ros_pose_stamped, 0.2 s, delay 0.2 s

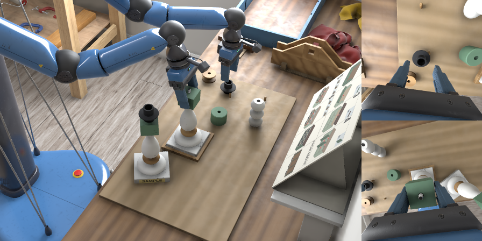R 636 97 213, 25 0 -97, 0 -100 0, 59. L 656 390 103, 0 0 -100, -7 -100 0, 57. Base. Camera 1120 -967 1267, -31 64 -70, 90 44 1
right_pose: {position: {x: 0.6360, y: 0.0966, z: 0.2128}, orientation: {x: 0.992, y: 0.001, z: 0.128, w: 0.001}}
right_gripper: {position: 0.0593}
left_pose: {position: {x: 0.6562, y: 0.3902, z: 0.1027}, orientation: {x: 0.999, y: -0.036, z: 0.001, w: 0.000}}
left_gripper: {position: 0.0572}
base: {forward: 0.0000, left: 0.0000, turn_left: 0.000}

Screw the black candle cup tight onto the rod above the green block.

right_pose: {position: {x: 0.6363, y: 0.0967, z: 0.2134}, orientation: {x: 0.992, y: 0.001, z: 0.128, w: 0.001}}
right_gripper: {position: 0.0739}
left_pose: {position: {x: 0.6561, y: 0.3901, z: 0.1028}, orientation: {x: 0.999, y: -0.036, z: 0.001, w: 0.000}}
base: {forward: 0.0000, left: -0.0002, turn_left: 0.000}
